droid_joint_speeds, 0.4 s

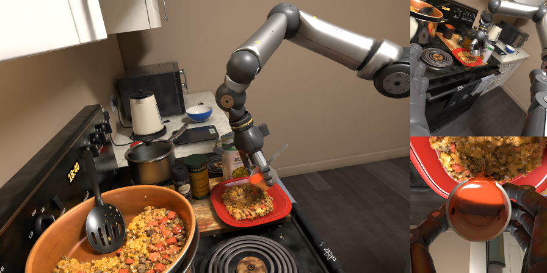R joints -17 121 2 99 -70 44 -119, 406 -487 1023, -12 28 -95, -68 -72 -12, 61, tips 0 -40 145, 23 35 147, 0 39 147, -23 32 146. L joints 123 65 -124 117 13 42 -149, 484 65 1259, -1 -100 -7, -93 -1 36, 126, tips 0 76 145, 23 -74 147, 0 -74 147, -23 -74 147. Torso joints 717. Camera 974 -184 1425, -69 -60 -39, -61 78 -12

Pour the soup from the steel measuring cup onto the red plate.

[-0.32, 0.15, 0.03, -0.30, -0.01, 0.40, -0.22, 0.63, 0.000, 0.000, 0.000, 0.000, 0.000, 0.000, 0.000, 0.000, 0.000, 0.000, 0.000, 0.000, 0.00, 0.00, 0.00, 0.00, 0.00, 0.00, 0.00, 0.00, 0.000, 0.000, 0.000, 0.000, 0.000, 0.000, 0.000, 0.000, 0.000, 0.000, 0.000, 0.000, 0.000]
